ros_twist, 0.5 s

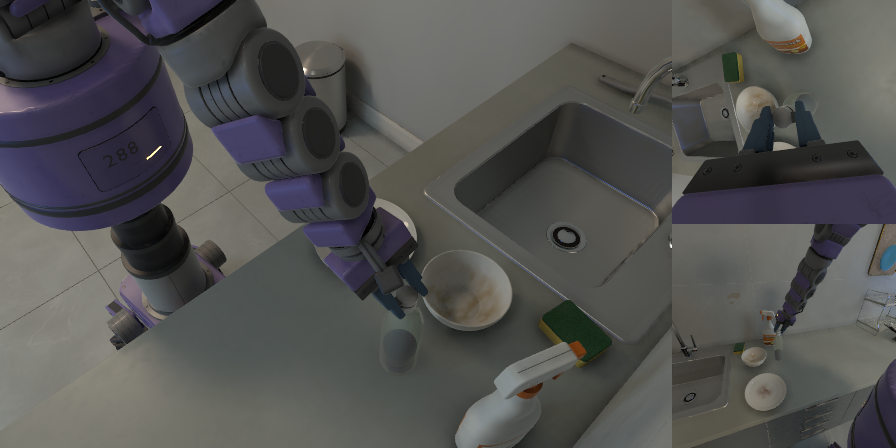R 660 78 984, 43 22 -88, -16 -94 -31, 32. Camera 824 -214 1556, -43 45 -78, 76 65 -4

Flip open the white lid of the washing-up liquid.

twist: {linear: {x: -0.001, y: 0.001, z: 0.000}, angular: {x: -0.07, y: 0.00, z: 0.00}}
gripper: {position: 0.048}
